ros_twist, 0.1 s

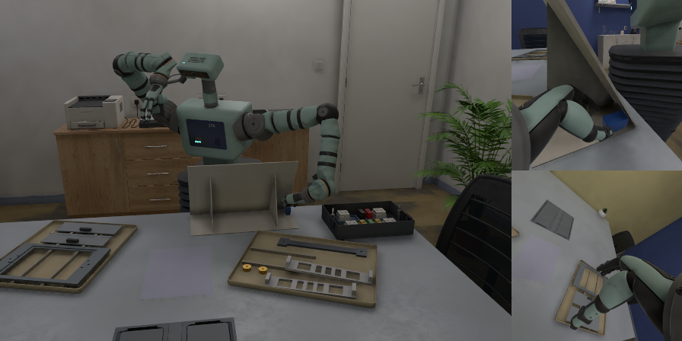R 486 4 448, 0 1 -100, 100 0 0, 81, tips 13 -10 103, 18 89 104, 3 90 105. L 174 411 52, -58 -38 -73, -54 84 0, 21, tips 13 -16 105, 13 -62 105, 5 -37 62. Base. Camera 1738 913 742, -88 -37 -31, -38 92 0

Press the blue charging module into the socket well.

right_twist: {linear: {x: 0.000, y: 0.000, z: 0.000}, angular: {x: 0.00, y: 0.00, z: 0.00}}
right_gripper: {position: 0.081}
right_thumb: {thumb_x: 0.000, thumb_y: 0.000, thumb_z: 0.000}
right_index: {index_x: 0.000, index_y: 0.000, index_z: 0.000}
right_middle: {middle_x: 0.000, middle_y: 0.000, middle_z: 0.000}
left_twist: {linear: {x: -0.044, y: -0.032, z: -0.059}, angular: {x: 0.00, y: 0.00, z: 0.00}}
left_gripper: {position: 0.021}
left_thumb: {thumb_x: 0.000, thumb_y: 0.000, thumb_z: 0.000}
left_index: {index_x: 0.000, index_y: 0.000, index_z: 0.000}
left_middle: {middle_x: 0.000, middle_y: 0.000, middle_z: 0.000}
cmd_vel: {linear: {x: 0.000, y: 0.000}, angular: {z: 0.00}}
